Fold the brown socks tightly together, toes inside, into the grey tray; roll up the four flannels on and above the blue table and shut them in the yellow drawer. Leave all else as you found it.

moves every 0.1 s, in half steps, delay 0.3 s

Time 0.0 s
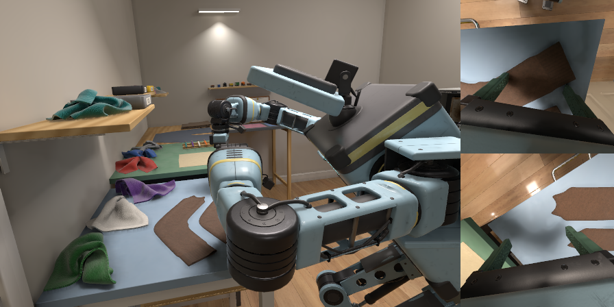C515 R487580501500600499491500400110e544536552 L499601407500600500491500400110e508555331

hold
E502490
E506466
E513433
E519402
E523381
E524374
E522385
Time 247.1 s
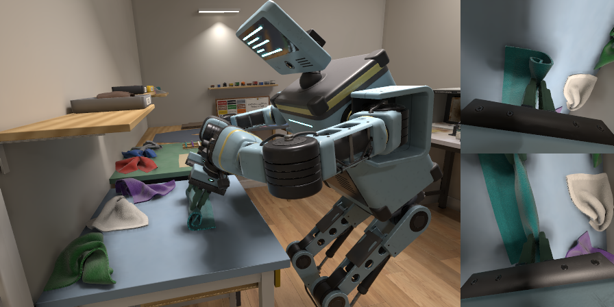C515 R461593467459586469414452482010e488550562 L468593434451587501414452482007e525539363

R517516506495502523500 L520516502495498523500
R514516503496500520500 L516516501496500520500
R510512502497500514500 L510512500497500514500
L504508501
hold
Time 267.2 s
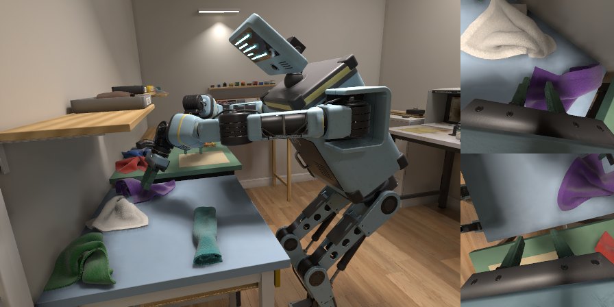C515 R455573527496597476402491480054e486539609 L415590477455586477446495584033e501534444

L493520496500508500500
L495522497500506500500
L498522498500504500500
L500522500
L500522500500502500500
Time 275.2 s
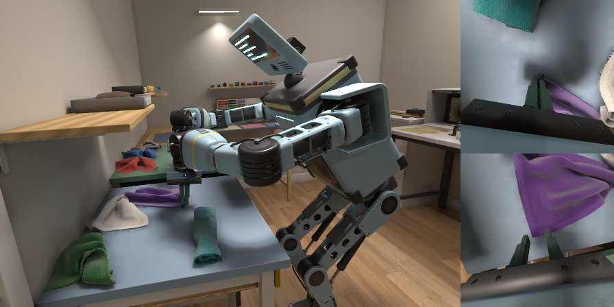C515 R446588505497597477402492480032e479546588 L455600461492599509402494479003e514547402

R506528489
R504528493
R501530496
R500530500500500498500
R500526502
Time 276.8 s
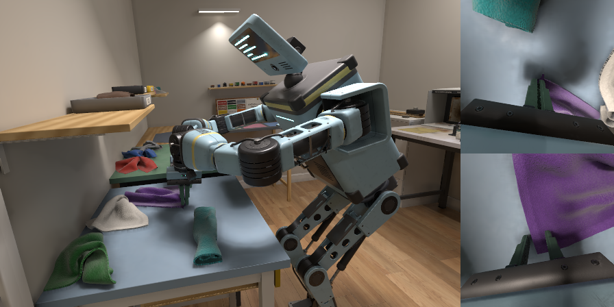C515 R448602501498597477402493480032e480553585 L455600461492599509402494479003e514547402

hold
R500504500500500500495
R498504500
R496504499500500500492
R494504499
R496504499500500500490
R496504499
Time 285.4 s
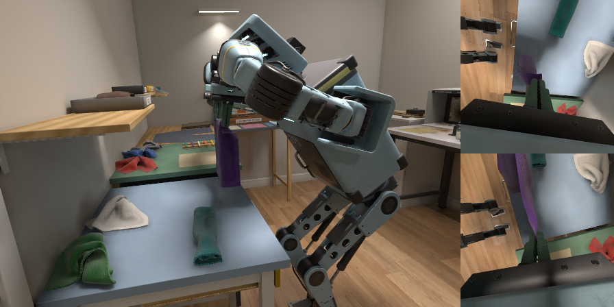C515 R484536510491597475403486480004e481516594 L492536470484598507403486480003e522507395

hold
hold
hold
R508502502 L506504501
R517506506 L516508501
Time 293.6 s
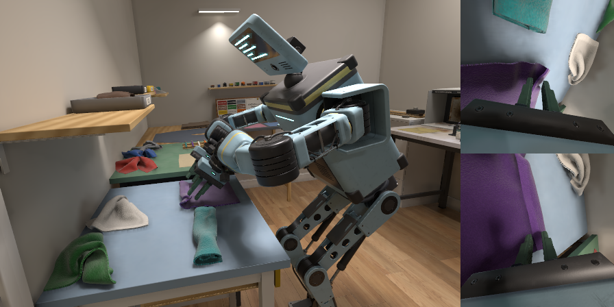C515 R453593504445576465423438484022e485553601 L461593464437578497424437484023e521543392

R493486493506500469503 L492486500506500469503
R487488493506500469500 L486488499506500469500
R483490494506500471500 L482490500506500471500
R481490494506500471500 L479492502506500471500
R481494492506500471500 L478494499506500471500
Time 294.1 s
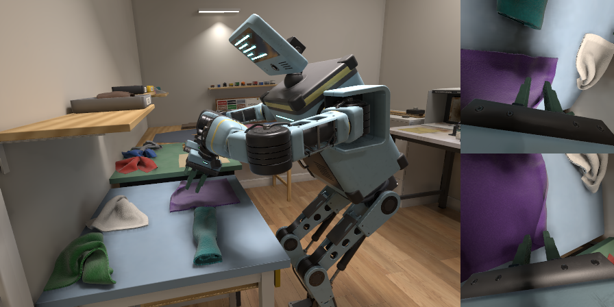C515 R452589502465589470411459482025e482548596 L461589464457590501411458482026e519538394

R481498492506500471500 L480496500506500471500e480488529
R483500492506500469503 L482502500506500469503
R485504495506500469500 L482506500506500469500
R485508493506500469500 L484510501506500469500
R485514493506500469500 L484514501506500471500
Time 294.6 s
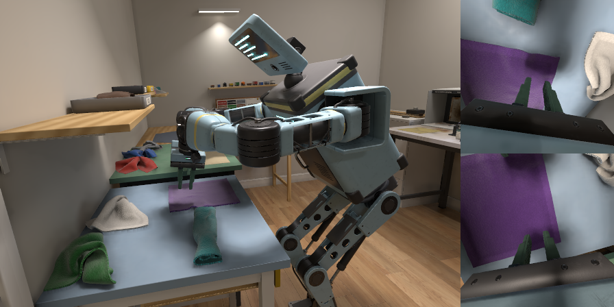C515 R447587500492597475403487480025e479545587 L455587464485599507403486480026e514535401

R485516493506500473500 L484516501506500473500
R487514493504500478500 L488514500505498476500
R493510496503502484500 L492510500503498484500
R496504497502502492500 L496506499502500492500
hold
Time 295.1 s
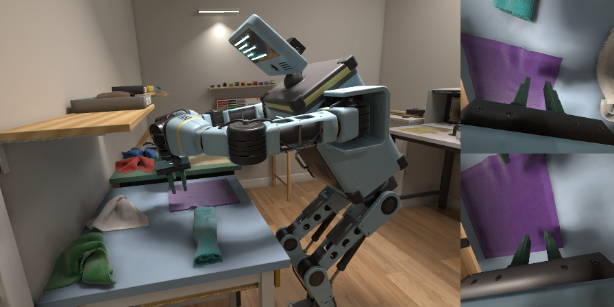C515 R443590498520596481403516480028e477545574 L450590465513598513403516480029e508537413

R500500500 L500500500
hold
R502500502
R507498506500500502500 L508498502500500502500
R517496508499500504503 L518496504499500504503
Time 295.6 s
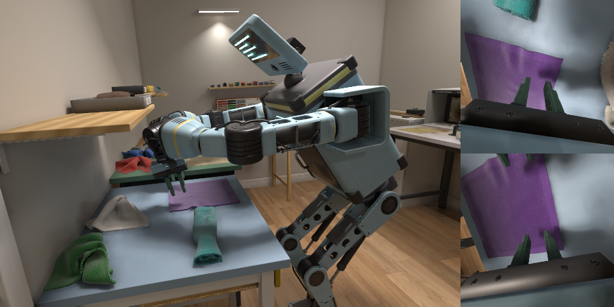C515 R443591498525595482404521480028e476545569 L450591465518597514404521480029e506538417

R526496512499500506500 L527494506499500506500
R534496515498498508500 L535494509498500508500
R538496516498500508500e505498546 L539496510498500508500e515494464
R540496514498500508505 L539496510498500508505
R540496514498500508500 L539496508498500508500
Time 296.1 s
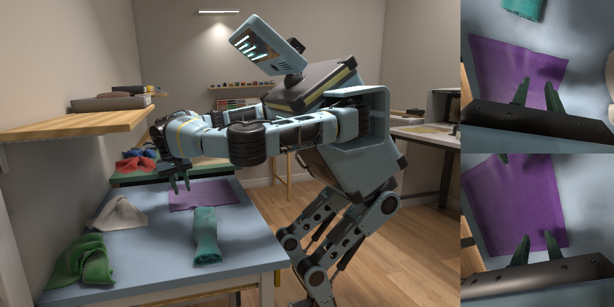C515 R447590500521596481404518480031e477545574 L454590466515598514404517480032e507539413

R540500514498500508500 L539498508498500508500
R538500514498500508500 L539500508498500508500
R538500512499500506504 L539500510498500508504
R541500510499500506500 L541500508
R541502510 L541502508499500504500
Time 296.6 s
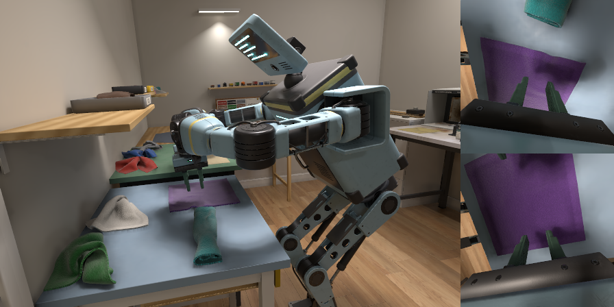C515 R458590504513597480402509480036e479546586 L465589468507599512402509480037e512538404

R541504510500498502500 L541504508
R541506508500498502500 L541506508500500502500e509498486
R541506508500500502500 L541506508500500502500
R541506508500500502504 L543506509500500502503
R541508508499500504500 L541508508500500502500
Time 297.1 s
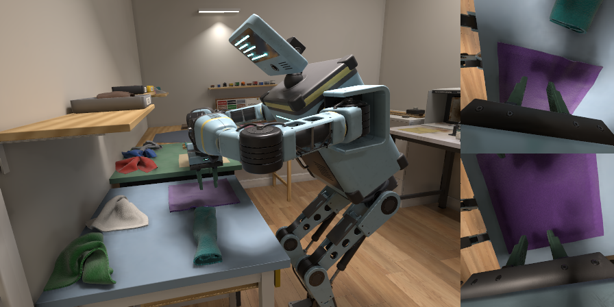C515 R469590507509597479402505479040e481547593 L476590471502599511402504479041e515539399

R541510508499500504504 L541510508499500504505
R538514506499500504500 L537514510499500504500
R534520505 L533520509499500504500
R524530505500500502500 L524530505
R512538502 L512538500
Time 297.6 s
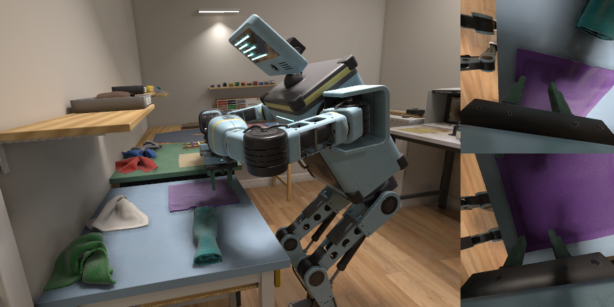C515 R481593509505597478402501479047e483549598 L489593473498599510402501479047e517540396

R504534501 L504534499
R502524500 L500524500
R500512500 L500512500
R500504500
L500500500
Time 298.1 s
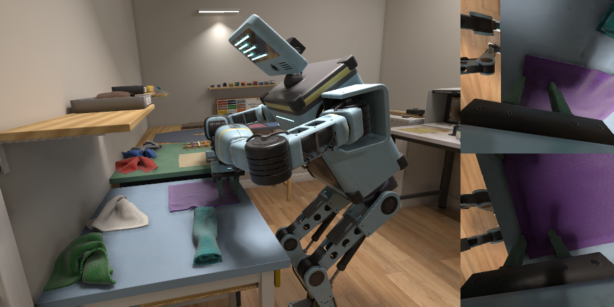C515 R485600510504597478402500479047e485553599 L492600474498599510402500479047e518544395

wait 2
L500502500
R500504500 L500504500
L500504500
L500504500
hold
R500504500500500500490 L500504502500500500490
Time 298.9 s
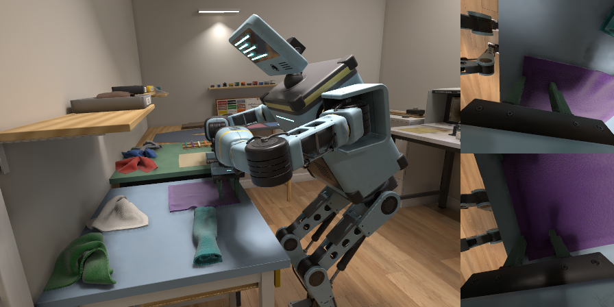C515 R485601510504597478402500479047e485554600 L492601474497599510402500479047e519545395

R498504500500500500490 L498504502500500500490
R498504500500500500490 L498504500500500500490
R496504499 L496504497500500500495
R496504499502500500495 L496504499500500500490
R496504499 L496504499
R496504499500500500492 L496504499500500500490
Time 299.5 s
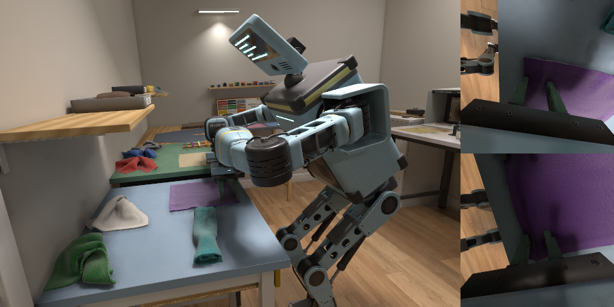C515 R485601510504597478402500479030e485554600 L492602474497599510402499480037e519545396

R494504499 L496504499500500500490
R494504499500500500494 L496504499500500500494
hold
R496504499500500500494 L496504499500500500494
R496504499500500500494 L494504499500500500494
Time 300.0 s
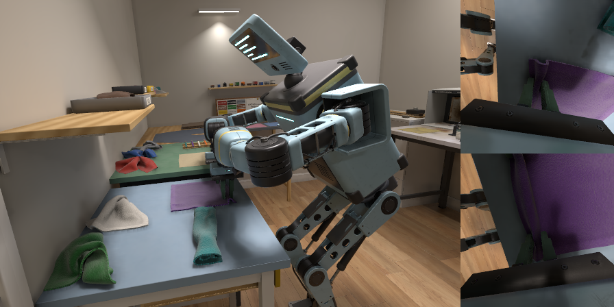C515 R484601510504597478402499479013e485554599 L491602474497599510402499479012e518545396

R496504501
R494504501 L496504497
L495504497
R496506499500500500490
R498504500
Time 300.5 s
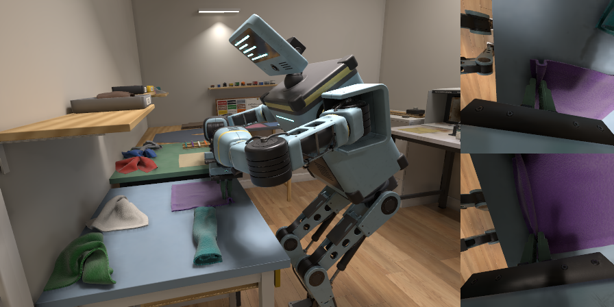C515 R483601510504597478402499479006e485554599 L490602474497599510402499479009e518545396

hold
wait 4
R500492500502500502500 L500492498500500502500
R500478500501500506500 L500476498499500506500
R500460498498500508500 L502456498498500510500
R502446498498502510500 L506442499498500510500
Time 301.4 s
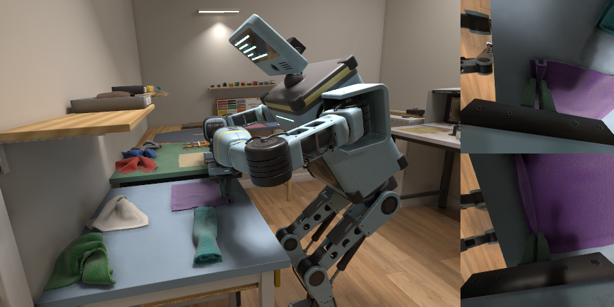C515 R482601510504597478402499479005e485554599 L490602474497599510402499479009e518545396

R504438501 L506438499
R504438501499500504500 L504438501497500504500
R504438501 L504438501
R506438501500500502500 L506438501500502502500e498460500
R506436501499500504500 L508438502e500456498
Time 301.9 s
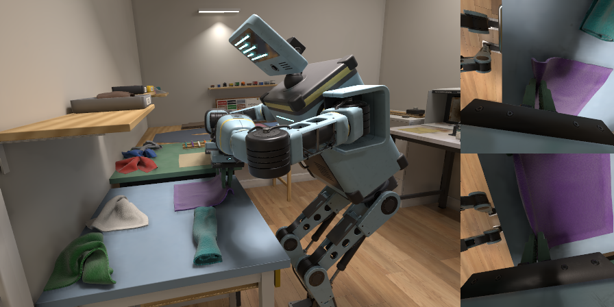C515 R483590509498597477402493480005e483549599 L491590473491599509402493479009e518539395

R506436501 L508438502500500502500e500460500
R508438502502500502500 L508438502
R510438502502500502500 L508438502500500502500
R512438500499500504500 L510438502499500504500
R514440503 L514438503
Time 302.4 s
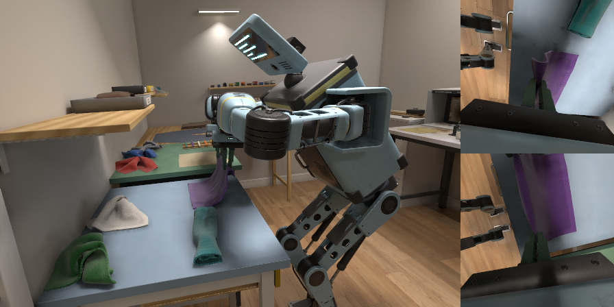C515 R484572510495597476402490480005e481540597 L492572474488599508402490480009e518529395

R514440503500500502500e498458491 L516440503500500502500
R514442503499500504500e499456494 L514442503500500502500
R512452502 L512452502500500502500
R510466502 L509466504500500502500
R504482501 L506482501
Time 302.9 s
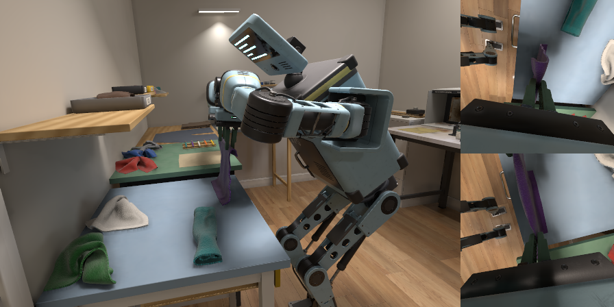C515 R488554510493597476403488480005e480527595 L496554474486599508403487480009e518517397

hold
hold
hold
R500500500500500502500
hold
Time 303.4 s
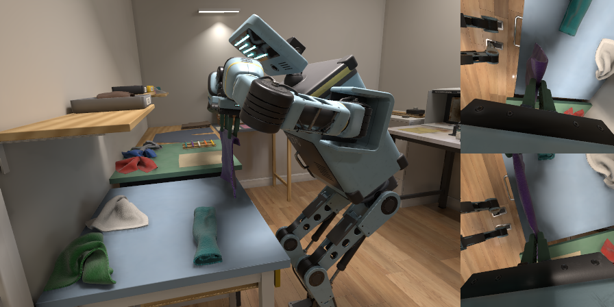C515 R490547511492597476403487480005e480524594 L497547475484598508403486480009e518515397

hold
R510504502 L508504502
R517512506 L516512503
R515524505500500502500 L513524505
R506538501 L505538503
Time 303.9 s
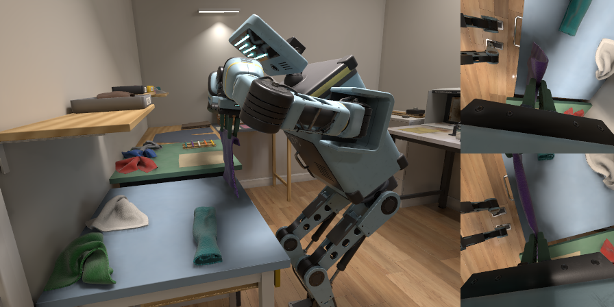C515 R490547511491597476403486480005e480524594 L497548475484598508403486480009e518515397

R492544498 L494544499498500500500
R482544496500500502500 L483544494e499518494
R472538496499500504500 L473540494500500502500
R466534495499500506500 L467534493499498504500
R463530492499500506500 L463530492499500506500
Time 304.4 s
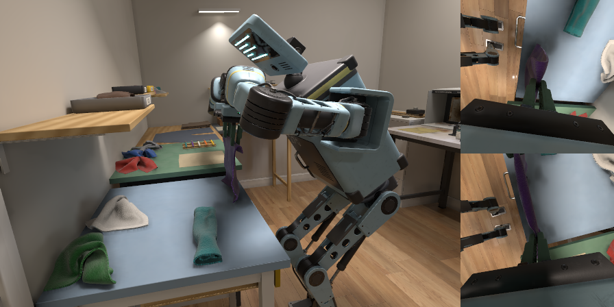C515 R491556511491596475403486480005e480530596 L499556475484599507403486480009e517519397

R461530492499500504500 L461530490499500506500
R459526492499500506500 L459528490499500506500
R457526491499500506500 L457526491
R458526494499500506500 L459526492499500506500
R458526494499500506500 L459526492498500508500
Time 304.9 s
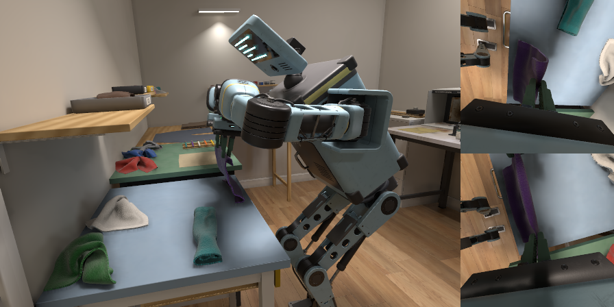C515 R483564509488596475404482480005e480535597 L490565473481598506404483480009e517524396

R459526492498500510500e502508500 L459528490498500510500
R459528492498500512500 L459528490498500510500
R459528492497500514500 L459528490498500512500
R458530494498500512500 L459528492498500512500
R458526494498500512500 L461528492498500512500
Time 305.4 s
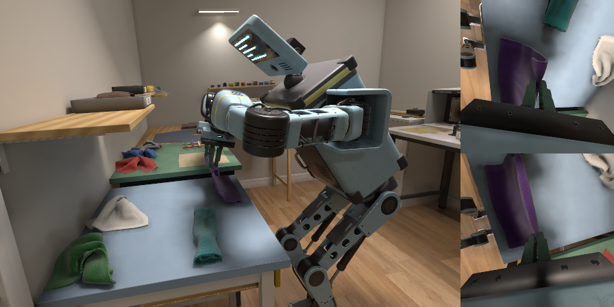C515 R471572507482595473405476480005e481539597 L479572471475597505405477480009e517529396

R459528492497500514500 L461530492498498512500
R461528492497500516500 L461530490497500514500
R459530492496500518500 L459528492496500518500e500512502
R461530492496500520500 L459528492496500520500e500510502
R460530494495500524500 L461530492495500524500
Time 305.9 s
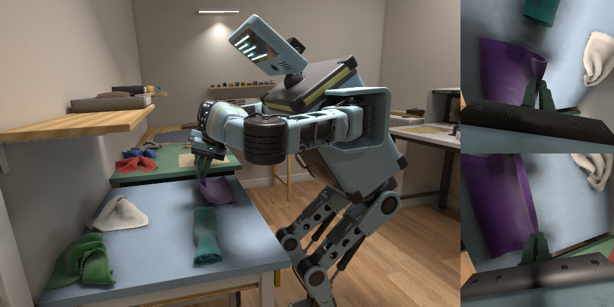C515 R460580505472591471408466481004e481543597 L468580469465594503408466481009e517533396

R460532494495500525500 L463532490495500525500
R461530492495500525500 L463532490495500525500
R463532492494500527500 L463534490495500525500
R466532495494500529500 L467534493494500527500
R474528497495502525500 L475528495495498525500
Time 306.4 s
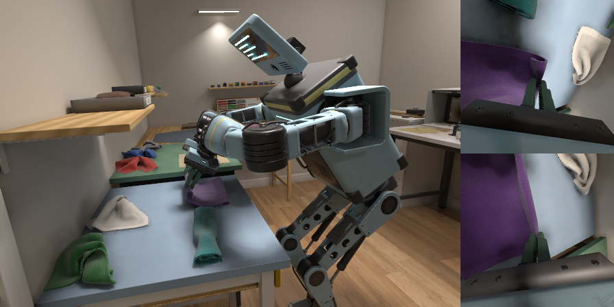C515 R449588502455583467416448482004e483549597 L457589466448585500416448483009e517538396

R484520499496502520500 L484520497496498520500
R492512500 L495510497498500510500
hold
hold
hold
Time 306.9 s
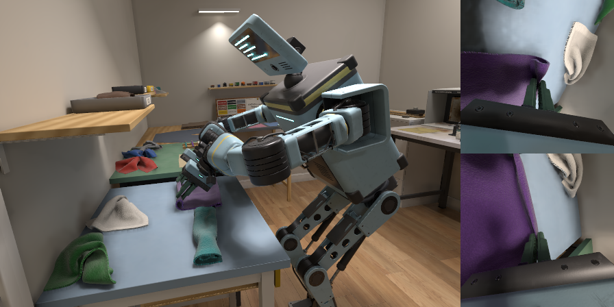C515 R441596501438570464430430486004e485557598 L449597465430571496430430485007e518546397

R504490501501500496500 L504490501501500494500
R510478502504500491500 L508480502502500488500
R518466504506500483500e488464498 L516468503503500484500e496466499
R525460505504500478500e488458498 L524460505504498478500
R529458508505500476500 L527454506505500476500
